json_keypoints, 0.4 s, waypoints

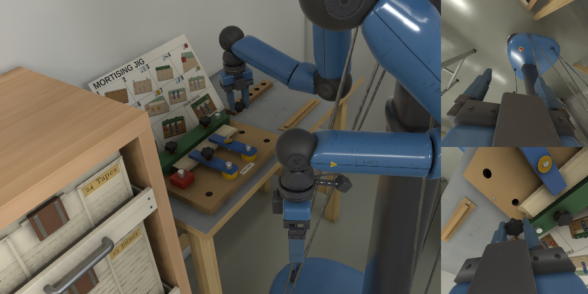R 320 -340 910, -1 0 -100, 90 45 -1, 36. L 139 216 925, 0 0 -100, 0 -100 0, 94. Base. Camera 139 819 1596, 18 -79 -58, -98 -14 -11
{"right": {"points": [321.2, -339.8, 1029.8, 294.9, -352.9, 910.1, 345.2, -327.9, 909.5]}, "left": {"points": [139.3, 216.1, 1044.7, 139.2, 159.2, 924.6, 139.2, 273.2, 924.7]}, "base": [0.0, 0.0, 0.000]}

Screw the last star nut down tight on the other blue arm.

{"right": {"points": [345.2, -238.8, 1023.7, 334.6, -259.1, 903.6, 355.2, -217.3, 903.8]}, "left": {"points": [139.3, 216.2, 1044.7, 139.3, 159.2, 924.7, 139.3, 273.2, 924.7]}}
